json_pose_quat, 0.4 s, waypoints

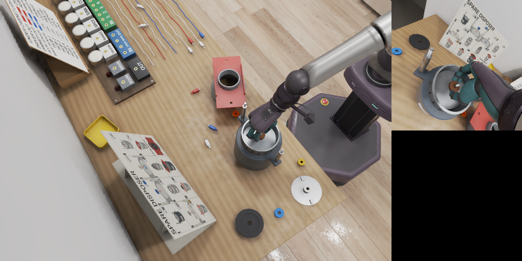R 634 -27 169, 0 0 -100, 100 0 0, 26, tips 15 25 124, 24 66 125, 7 67 125, -10 40 60, -21 40 55. Base. Camera 1023 260 1207, -18 -37 -91, -85 53 -5
{"arm": {"position": [0.634, -0.027, 0.169], "rotation": [0.001, -0.707, -0.707, 0.001], "gripper": 0.026, "thumb": [0.015, 0.025, 0.124], "index": [0.024, 0.066, 0.125], "middle": [0.007, 0.067, 0.125], "ring": [-0.010, 0.040, 0.060], "little": [-0.021, 0.040, 0.055]}, "base": [0.000, 0.000, 0.000]}

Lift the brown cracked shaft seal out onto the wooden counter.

{"arm": {"position": [0.643, -0.010, 0.240], "rotation": [0.000, -0.719, -0.695, 0.001], "gripper": 0.011, "thumb": [0.016, 0.035, 0.122], "index": [0.023, 0.061, 0.124], "middle": [0.006, 0.062, 0.123], "ring": [-0.010, 0.041, 0.058], "little": [-0.021, 0.041, 0.052]}, "base": [0.000, 0.000, 0.001]}
